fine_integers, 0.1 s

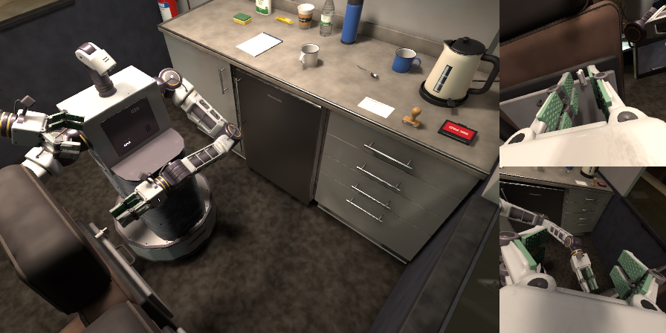R 347 -213 1174, 46 72 -51, 86 -51 5, 112. L 444 -262 918, -1 -100 1, -100 1 -1, 28. Camera 1120 -311 1723, -47 44 -76, 73 68 -7
34712,-21255,117444,-20690,-12131,-12113,11192,44426,-26199,91796,11930,-12160,12146,2755

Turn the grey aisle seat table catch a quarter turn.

34731,-21286,117397,-20687,-12125,-12107,11194,44976,-28869,91116,12007,-12120,12197,2755
